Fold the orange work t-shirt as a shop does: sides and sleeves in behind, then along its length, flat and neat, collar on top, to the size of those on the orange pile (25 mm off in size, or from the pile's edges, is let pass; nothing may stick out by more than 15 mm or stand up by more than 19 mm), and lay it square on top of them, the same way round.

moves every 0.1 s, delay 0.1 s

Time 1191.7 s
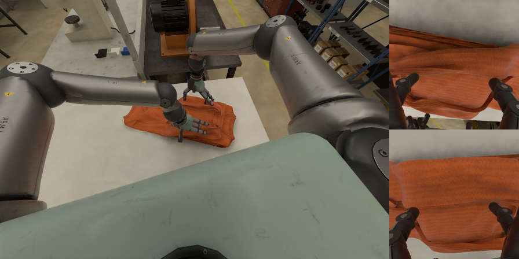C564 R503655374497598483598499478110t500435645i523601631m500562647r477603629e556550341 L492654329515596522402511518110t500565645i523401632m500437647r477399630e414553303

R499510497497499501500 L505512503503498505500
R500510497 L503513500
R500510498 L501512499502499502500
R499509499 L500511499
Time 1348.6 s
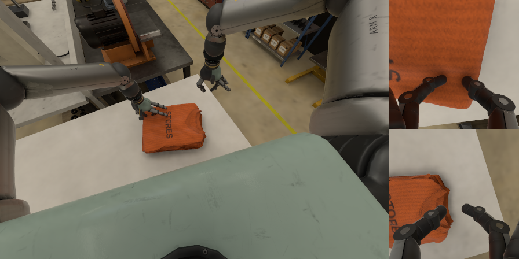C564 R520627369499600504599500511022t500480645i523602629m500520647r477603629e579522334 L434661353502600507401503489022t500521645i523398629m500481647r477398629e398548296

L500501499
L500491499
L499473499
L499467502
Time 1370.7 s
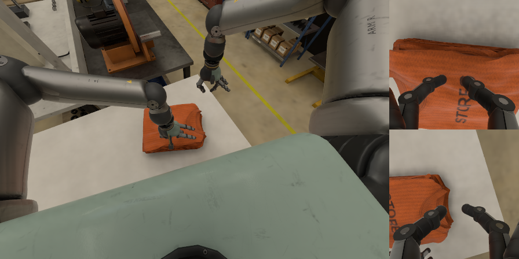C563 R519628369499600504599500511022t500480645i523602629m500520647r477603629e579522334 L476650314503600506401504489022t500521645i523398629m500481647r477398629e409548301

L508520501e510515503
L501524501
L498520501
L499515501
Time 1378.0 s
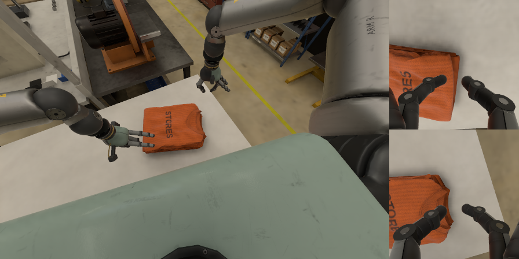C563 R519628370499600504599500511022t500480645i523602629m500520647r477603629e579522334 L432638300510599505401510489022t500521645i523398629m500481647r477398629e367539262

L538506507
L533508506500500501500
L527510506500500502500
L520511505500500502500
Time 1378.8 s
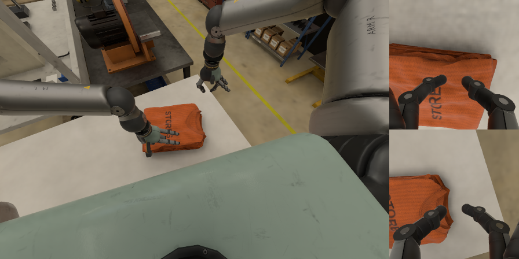C564 R519628369499600504599500511022t500480645i523602629m500520647r477603629e579522334 L456647305504600506401504489022t500521645i523398629m500481647r477398629e388544289

L500522499
L500524499e503516502
L500524500e501515501
L499521499e502512501
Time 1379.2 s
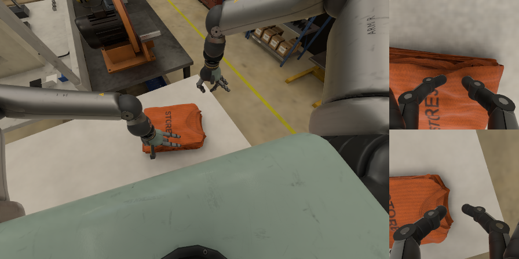C563 R519628369499600504599500511022t500480645i523602629m500520647r477603629e579522334 L456658305503600505401503489022t500521645i523398629m500481647r477398629e391552290

L500514498
L500507498
L500500499
L500487499
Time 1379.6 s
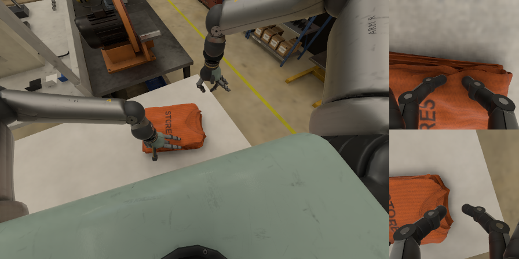C563 R519627369499600504599500511022t500480645i523602629m500520647r477603629e579522334 L456662305503600506401503489022t500521645i523398629m500481646r477398629e391554291

L501476499
L505473500
L511476500
L523484503
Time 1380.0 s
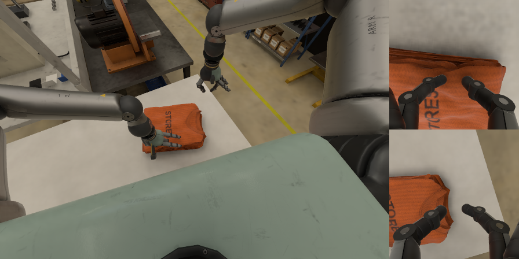C563 R519627369499600504599500511022t500480645i523602629m500520647r477603629e579522334 L457654306503600506401503489022t500521645i523398629m500481647r477398629e391549291

L531494505
L526505504
L517513503e516508510
L507519500
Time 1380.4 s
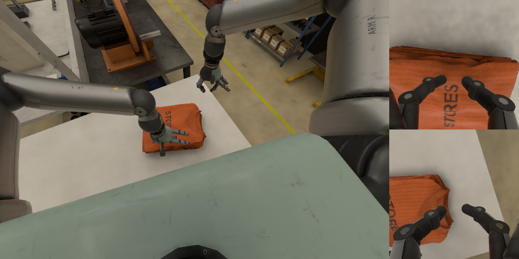C564 R519627369499600504599500511022t500480645i523602629m500520647r477603629e578522334 L467652308502600506401503489022t500521645i523398629m500481647r477398629e400549297

L501522499
L499520498
L499515498
L499508499
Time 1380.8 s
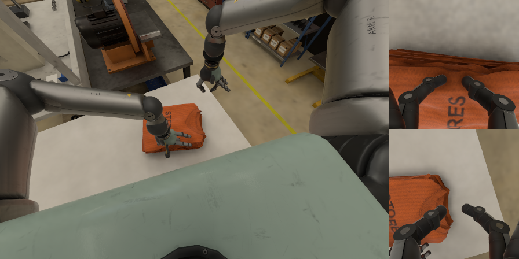C563 R519628369499600504599500511022t500480645i523602629m500520647r477603629e579522334 L469661308502600506401503489022t500521645i523398629m500481647r477398629e403556298

L500500499
L500487499
L499475499
L496472499
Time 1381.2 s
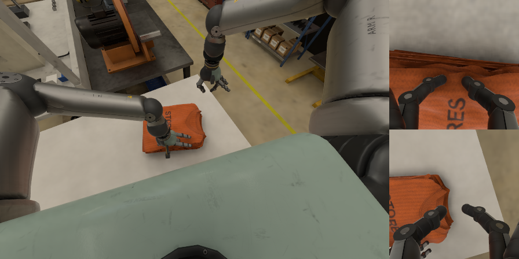C564 R519628369499600504599500511022t500480645i523602629m500520647r477603629e579522334 L469661308502600506401503489022t500521645i523398629m500481647r477398629e403555298

L493476500
L487485501e488486494
L482494503
L484505502
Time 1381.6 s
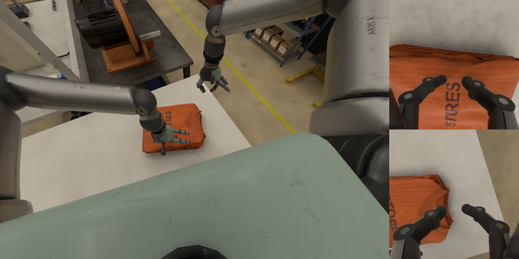C563 R519628369499600504599500511022t500480645i523602629m500520647r477603629e579522334 L465651309503600506401503489022t500521645i523398629m500481647r477398629e397547295

L490513501
L495520500
L499522500
L500520499
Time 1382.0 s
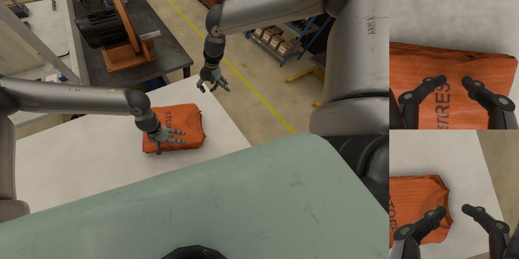C563 R519628369499600504599500511022t500480645i523602629m500520647r477603629e579522334 L461657310503600506401503489022t500521645i523398629m500481647r477398629e396552294

L500514498
L500508498
L500500498
L500488498
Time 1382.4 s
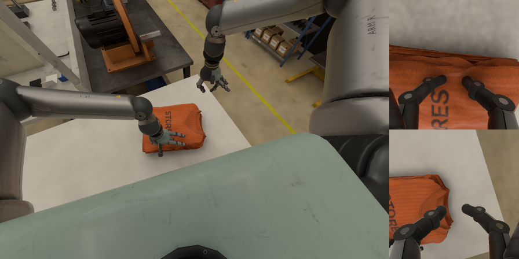C563 R519628369499600504599500511022t500480645i523602629m500520647r477603629e579522334 L461662310502600506401503489022t500521645i523398629m500481647r477398629e396555294

L500477500e497483500
L501473509e500478502
L503475518
L504485527
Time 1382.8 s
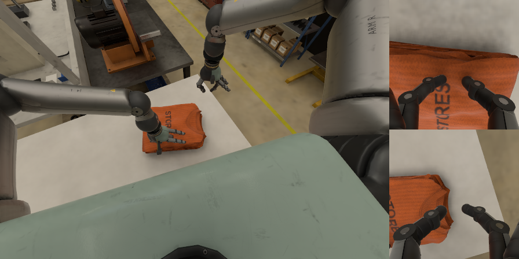C563 R519627369499600504599500511022t500480645i523602629m500520647r477603629e579522334 L462653312503600506401503489022t500521645i523398629m500481647r477398629e397547295

L505494532
L505498534
L505499533
L504505529
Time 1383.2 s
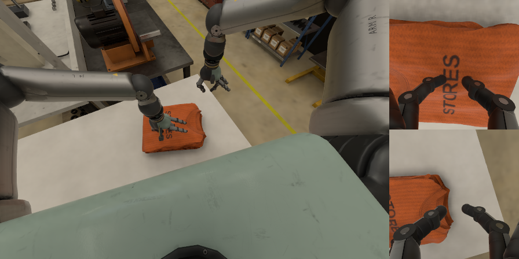C564 R519627369499600504599500511022t500480645i523602629m500520647r477603629e579522334 L464650327503600506401503489022t500521645i523398629m500481647r477398629e402546298

L503513522
L501519512
L500522503
L500519499e504511501
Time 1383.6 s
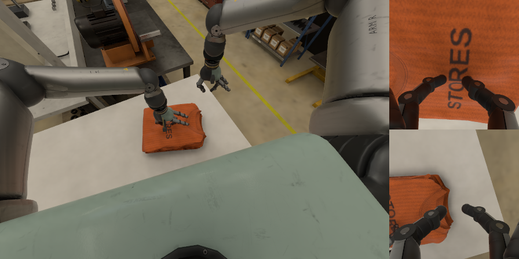C564 R519627369499600504599500511022t500480645i523602629m500520647r477603629e579522334 L465655335503600505401503489022t500521645i523398629m500481647r477398629e406550300

L499513498e503507501
L499507498e501504500
hold
hold
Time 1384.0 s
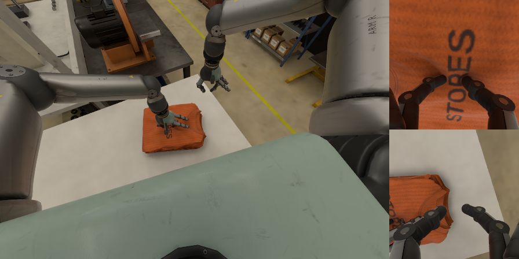C564 R519627369499600504599500511022t500480645i523602629m500520647r477603629e579522334 L465662335503600506401503489022t500520645i523398629m500481646r477398629e407553300

hold
hold
L500492499
L500483499
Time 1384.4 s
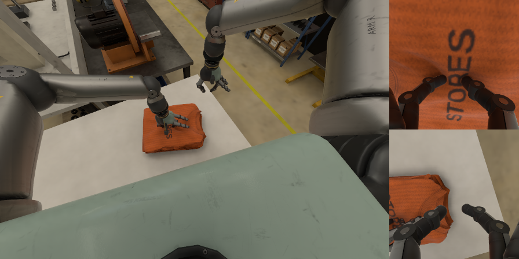C564 R519628369499600504599500511022t500480645i523602629m500520647r477603629e579522334 L465662335503600506401503489022t500520645i523398629m500481646r477398629e407554300

L499478498
L498476496
L495475493
L491475488
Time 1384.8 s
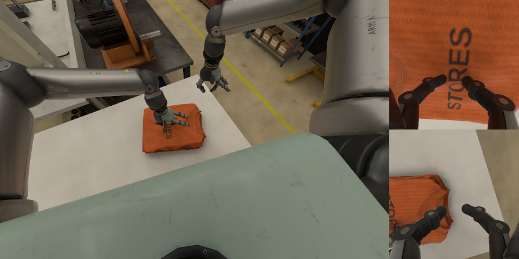C564 R519628369499600504599500511022t500480645i523602629m500520647r477603629e579522334 L465654335503600506401503489022t500521645i523398629m500481647r477398629e405549299

L487478482e482485490
L484480479e480484488
L481484479
L480487479500500499500
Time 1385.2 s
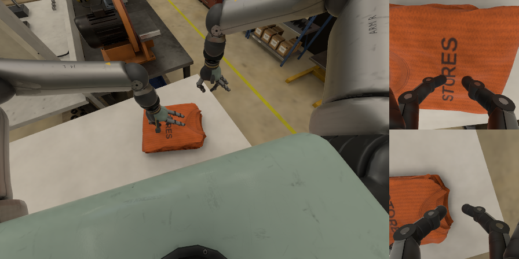C564 R519627369499600503599500511022t500480645i523602629m500520647r477603629e579522334 L460644328503600506401504489022t500521645i523398629m500481647r477398629e398542295

L479490477499500498500
L476490476499500498500
L474492475499500498500
L473493475
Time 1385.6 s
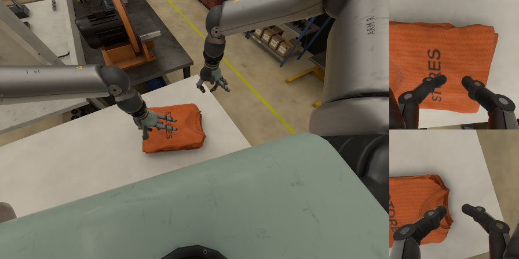C564 R519628369499600504599500511022t500480645i523602629m500520647r477603629e579523334 L451640319505600506401506489022t500521645i523398629m500481647r477398629e386540286

L472494476499500499500
L472496477499500498500e475497468
L472498480500500498500
L472499482
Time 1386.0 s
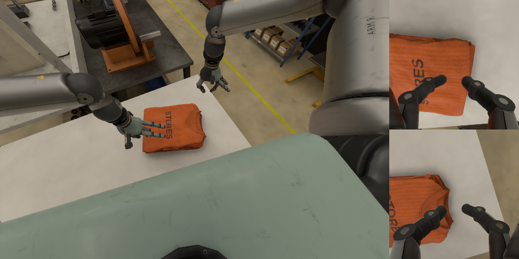C563 R519628369499600504599500511022t500480645i523602629m500520647r477603629e579522334 L437637308508600505401509489022t500521645i523398629m500481647r477398629e371538269

L472499483500500499500
L473500484500500498500
L474500485
L475499485500500499500
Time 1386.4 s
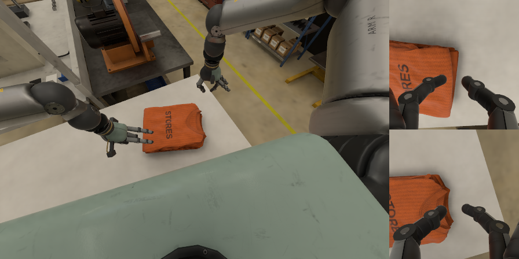C563 R519627369499600504599500511022t500480645i523602629m500520647r477603629e579522335 L425637301511599505401512489022t500521645i523398629m500481647r477398629e363540254

L477499487500500499500
L478500489500500499500
L479500490e494499477
L482499492500500499500
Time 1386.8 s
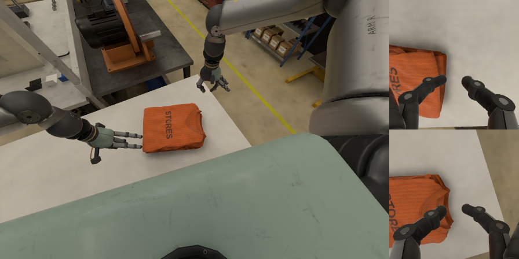C563 R519627370499600504599500511022t500480645i523602629m500520647r477603629e579522335 L416637297513599505401513489022t500521645i523398629m500481647r477398629e359541243

L490499495
hold
hold
hold
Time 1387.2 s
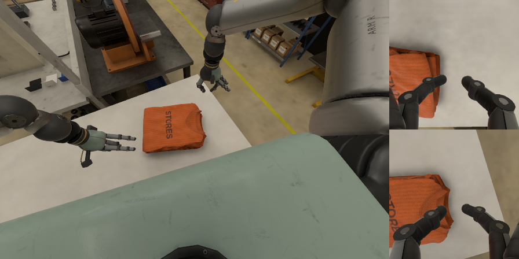C563 R520627370499600504599500511022t500480645i523602629m500520647r477603629e579522335 L411637295514599505402515489022t500521645i523398629m500481647r477398629e358541237

R494501502500499499500 L511499499501501501500
R486503505499499498500 L520499498502501501500
R482505506499499498500 L525500498502501501500
R481507507499498498500 L527501498503502501500
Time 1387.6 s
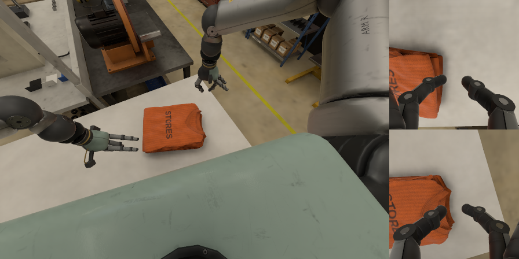C563 R516628371501600503599499512022t500480645i523602629m500520647r477603629e574523336 L415637294513599507401514490022t500521645i523398629m500481647r477398629e358541240

R481507508499498498500 L529502499503502502500
R481508507499498498500 L530503498503502502500
R481510507499498498500 L529504498503502501500
R481511507499498498500 L528504498504502501500
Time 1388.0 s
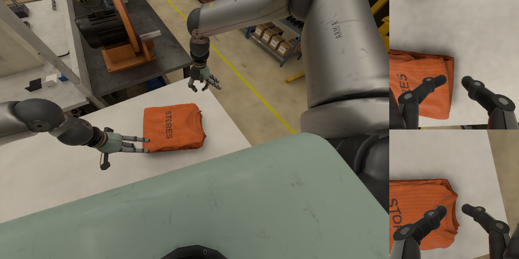C563 R508632375504600501599496515022t500480645i523602629m500520647r477603629e562525338 L427638294510599510401511493022t500521645i523398629m500481647r477398629e362541251

R482512507499498498500 L526506497504502502500e515501533
R483513507499498498500 L525507497503502502500
R485514507499498498500 L523508498503502502500
R487515506499498497500 L522509497504503502500
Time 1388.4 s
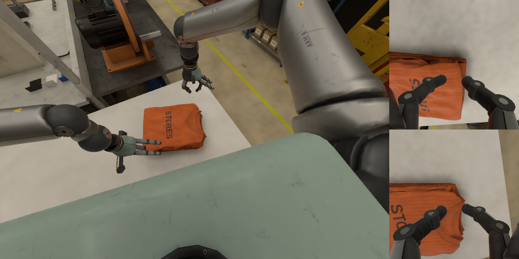C563 R499638378508600499598493519022t500480645i523602629m500520647r477603629e545532339 L439642293508599515400508497022t500521645i523398629m500481647r477398629e369543267

R489516505499497497500 L518509497504503502500
R491516504500497497500e474524497 L515510497504502502500
R494516502499498498500 L511511497504502502500
R497517502499498498500 L508512496504502502500
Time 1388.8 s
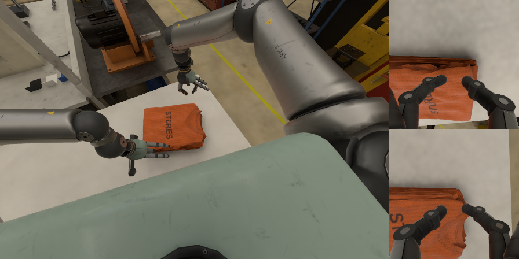C563 R494645381512599497597489522022t500480645i523602629m500520647r477603629e535541338 L446646293505598521400505501022t500521645i523398629m500481647r477398629e376548276

R499518502 L505513497503502501500
R499518501500499499500 L503514497
R501518500 L501517497
R501519500e492523497 L501520498e500514497
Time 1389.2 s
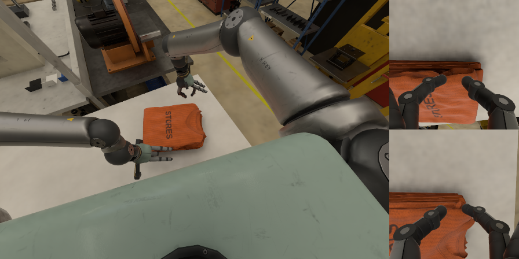C563 R493653382514599496596487524022t500480645i523602629m500520647r477603629e530546337 L448652292504597524400504504022t500521645i523398629m500481647r477398629e377552277

R502518500e493523497 L501519498
R502517499 L501517499
R501515497 L501516500
R501511495 L501513502
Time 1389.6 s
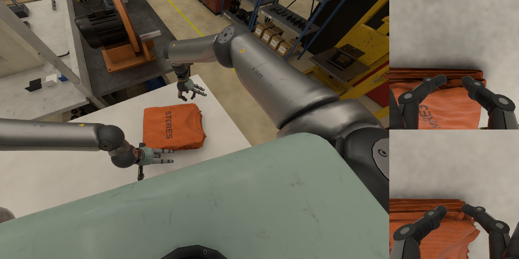C564 R493661382514599496596487525022t500480645i523602629m500520647r477603629e528553336 L447660291504597524400504504022t500521645i523398629m500481647r477398629e377558276

R502507493 L500507504
R503502492 L500501507
R503499491 L500499509
R502498490 L500499509
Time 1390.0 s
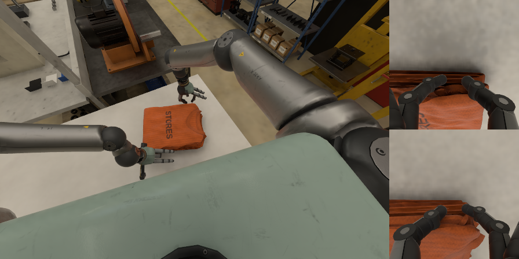C563 R494664380515599496596487524022t500480645i523602629m500520647r477603629e529555336 L447664293505597524400504504022t500521645i523398629m500481647r477398629e377561275

R502499490 L500499508
R502499491 L500499507
R502499493 L500499505
L501499502
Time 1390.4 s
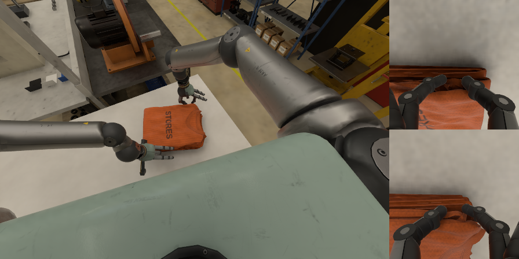C563 R494664377514599497596487525022t500480645i523602629m500520647r477603629e532553337 L447664297505597524400504504022t500521645i523398629m500481647r477398629e377560276

hold
hold
R501499504 L501499494
R500498510 L502498489
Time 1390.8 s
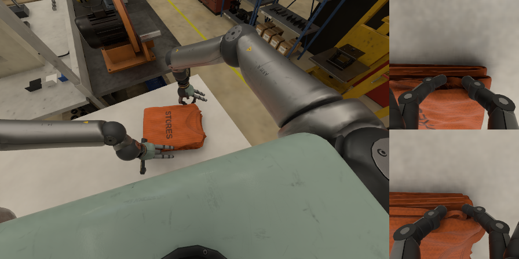C563 R494664376514599496596487525022t500480645i523602629m500520647r477603629e532553337 L447664298505597524400504504022t500521645i523398629m500481647r477398629e377560276

R499495513 L502496485
R499491512 L502493484
R503480508 L500483488e500487502
R508470502 L499474494
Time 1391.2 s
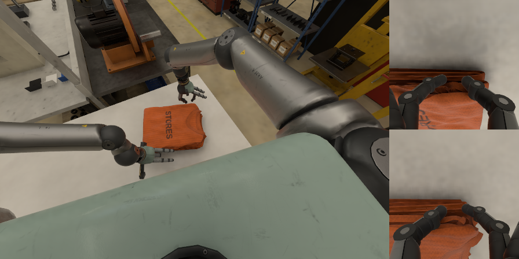C563 R494662381514599496596487525022t500480645i523602629m500520647r477603629e529554336 L447663293505597524400504504022t500521645i523398629m500481647r477398629e377560275

R515470499501502501500 L499472501498499500500
R520477496501503502500 L499474507496498499500
R523480493501503503500 L499476511494498498500
R525479492502503504500 L498476515493497498500
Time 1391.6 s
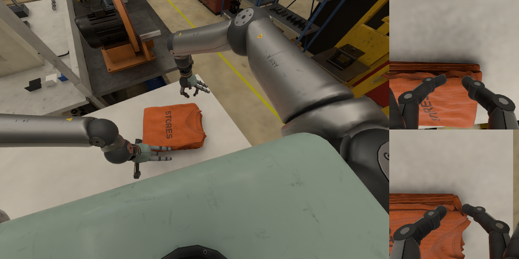C563 R498651382513599497597488522022t500480645i523602629m500520647r477603629e538544339 L446651293505597522400505502022t500521645i523398629m500481647r477398629e375550276

R526476490502503504500 L496479519494497498500
R528475489502503504500 L496483522495497498500
R528475488502504504500 L496486524496497499500
R527475487502504504500 L496488527496496499500e504489505
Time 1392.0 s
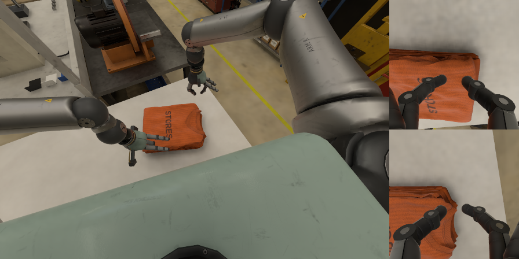C563 R509641378507600500598493518022t500480645i523602629m500520647r477603629e559536340 L445642301508599513400508497022t500521645i523398629m500481647r477398629e374543274

R526476487501503503500e537482492 L496491530497496499500e506490507
R524478487501502503500e533485491 L495493530498497499500
R520482487501501503500e529490491 L495495527498498499500
R517485488501501503500 L496496524498498499500
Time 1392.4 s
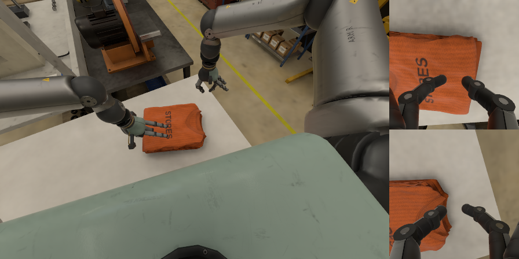C563 R520632373502600503599498513022t500480645i523602629m500520647r477603629e577529337 L443639313509599509401510492022t500521645i523398629m500481647r477398629e376539276

R510490492 L498498514
hold
L499500500
L499500499
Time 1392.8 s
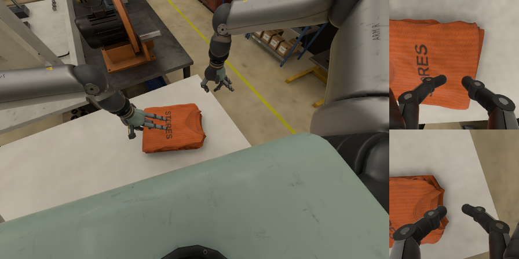C563 R524628370499600504599500512022t500480645i523602629m500520647r477603629e585527334 L442638320510599507401510490022t500521645i523398629m500481647r477398629e377539278

hold
hold
hold
L500500498
hold
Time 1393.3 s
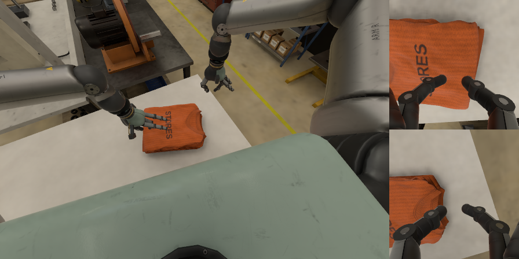C563 R524628370499600504599500512022t500480645i523602629m500520647r477603629e585527334 L442638320510599507401510490022t500521645i523398629m500481647r477398629e378539278

hold
L500499499
hold
L499499504
L498499511500499500500
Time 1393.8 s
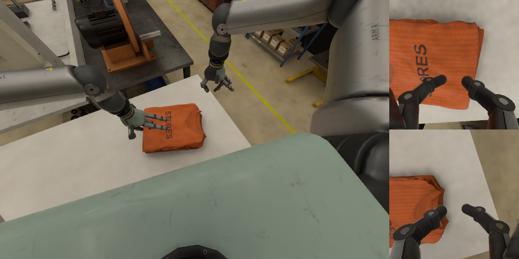C563 R524628370499600504599500512022t500480645i523602629m500520647r477603629e585527334 L441638321510599507401510490022t500521645i523398629m500481647r477398629e378539278

L498500518
L497500522500499499500
L497500523501499499500
L496501524501498499500
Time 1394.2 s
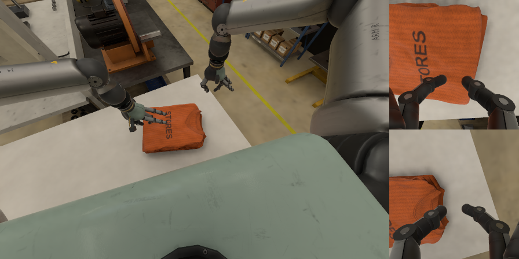C564 R524628370499600504599500512022t500480645i523602629m500520647r477603629e585527334 L440639329511599507401511488022t500521645i523398629m500481647r477398629e380540280

L496502526
L497502527501499499500
L497502527e513500512
L497503528501498500500
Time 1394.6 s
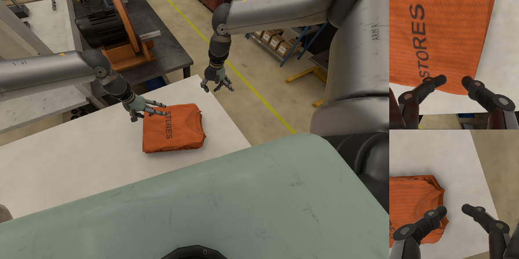C563 R524627370499600504599500512022t500480645i523602629m500520647r477603629e585527334 L439640342512599508402513486022t500521645i523398629m500481647r477398629e385540285

L496504528501498500500
L496505528501498499500
L496505527
L496505527501499499500
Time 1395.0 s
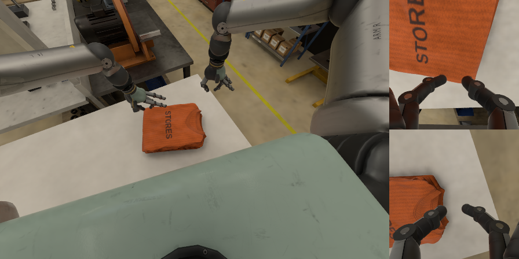C564 R524627370499600504599500512022t500480645i523602629m500520647r477603629e585526333 L437641354513599509402514484022t500521645i523398629m500481647r477398629e389541289

L496508527501498499500
L496510529502497499500
L497513528502497498500
L497516526502498498500
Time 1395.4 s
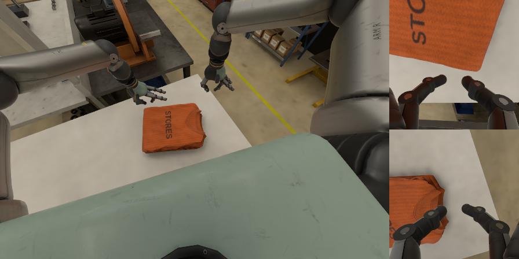C564 R524627370499600504599500512022t500480645i523602629m500520647r477603629e585526333 L435646368515598511403516481022t500521645i523398629m500481647r477398629e399547296

L498518519502498499500
L499518512502498499500
L499520505
L499522502e514512506
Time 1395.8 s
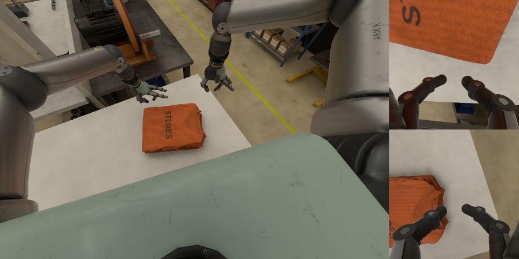C564 R524627370499600504599500512022t500480645i523602629m500520647r477603629e585526333 L435654374516598512404518479022t500521645i523398629m500481647r477398629e404552298

L500521499e512512504
L500518497
L501514494
L501505493
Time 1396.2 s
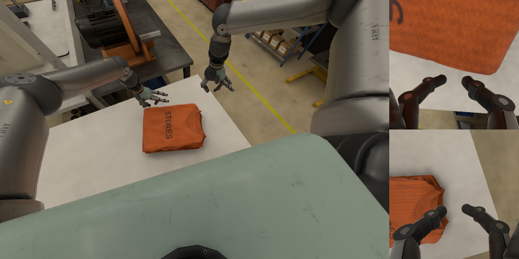C564 R524628370499600504599500512022t500480645i523602629m500520647r477603629e585527333 L435664374516598513404518479022t500521645i523398629m500481647r477398629e407558299

L500500491
L500498491
L500498491
L501499492
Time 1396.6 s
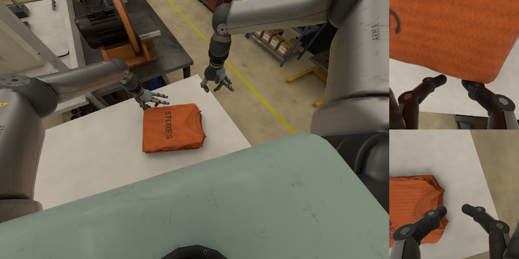C564 R524628370499600504599500512022t500480645i523602629m500520647r477603629e585527334 L435664372516598513404518479022t500521645i523398629m500481647r477398629e405558298

L501500494
L500499495
L500499496
hold
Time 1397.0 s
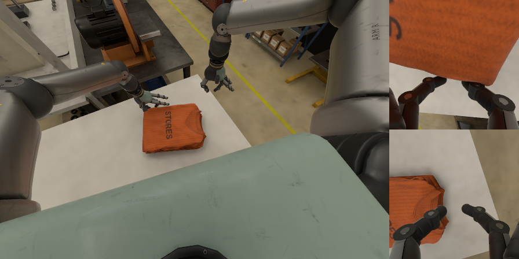C564 R524628370499600504599500512022t500480645i523602629m500520647r477603629e585527333 L435664370516598513404518479022t500521645i523398629m500481647r477398629e403558297

L502499503
L504499512
L512498516
L524498513
